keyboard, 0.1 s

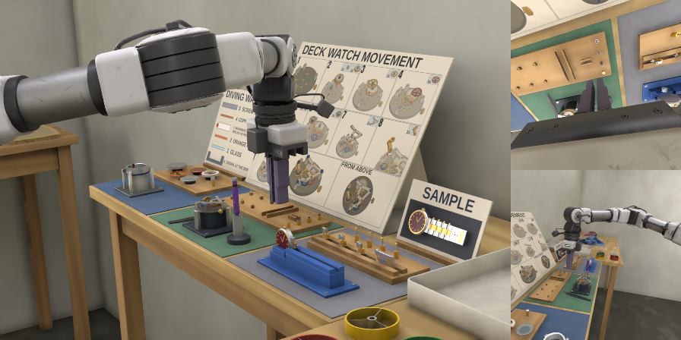R 19 379 1317, 0 100 0, 50 0 -87, 6. Base. Camera 1281, -1 25 97, 100 5 0

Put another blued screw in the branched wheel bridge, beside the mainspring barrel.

> d7 f7 s1 z2
